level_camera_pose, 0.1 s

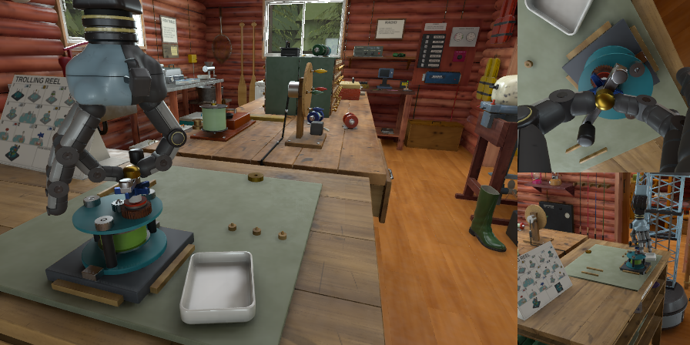R -179 164 411, 0 100 1, -83 0 -56, 16, tips 0 -20 157, 30 94 176, 0 19 159, -30 94 176. Camera 1223, 0 35 93, 100 -1 0
R455541353500600501417500444016t500500500i500500500m500500500r500500500

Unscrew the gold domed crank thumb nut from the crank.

R456541352500600501450501413001t500507496m500488495
